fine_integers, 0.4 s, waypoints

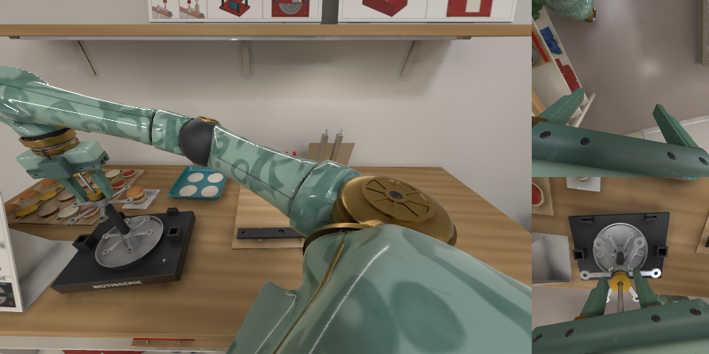R 590 -130 1147, -1 0 -100, -67 -74 0, 40. L 450 601 1245, 0 0 -100, -1 100 0, 110. Base. Head -59 38. Camera 96 -74 1431, 40 -68 -61, -86 -51 0
58998,-13016,114675,-29311,11258,116,3955,44951,60098,124533,134,-31403,-66,11000,0,0,0,-10332,6602

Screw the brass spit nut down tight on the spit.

58976,-13047,114720,-29351,11158,123,0,44962,60080,124538,133,-31403,-68,11000,0,-7,-2,-10310,6603
